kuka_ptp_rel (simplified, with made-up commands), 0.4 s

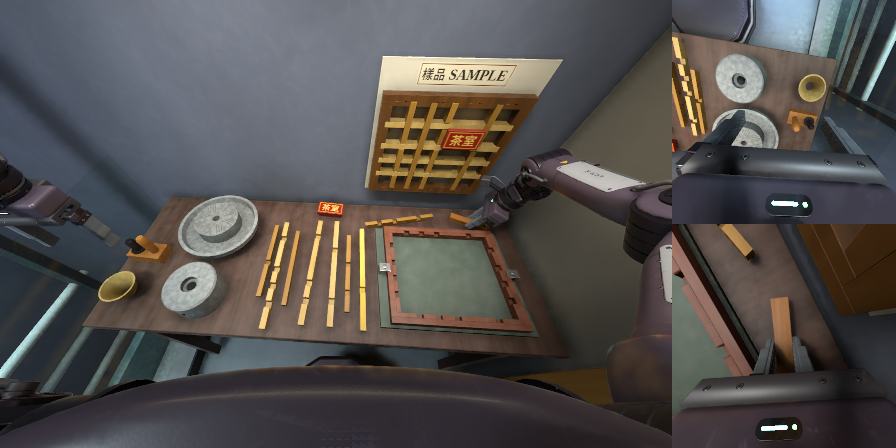R joints 87 47 -123 44 -51 39 -144, 593 -457 16, 14 29 -95, 89 -45 0, 23. L joints 5 128 -14 107 -70 34 107, 368 494 254, 0 0 -100, 0 100 0, 110. Torso joints 637. Base. Head 0 53. Camera 130 0 616, 60 0 -80, 0 -100 0

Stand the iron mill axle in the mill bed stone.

R: PTP_REL {A1 5.22, A2 3.33, A3 0.13, A4 5.94, A5 -3.81, A6 -2.35, A7 -0.17}
R: GRIP(0.0)
L: PTP_REL {A1 0.12, A2 -0.01, A3 -0.09, A4 0.05, A5 0.00, A6 -0.01, A7 -0.02}
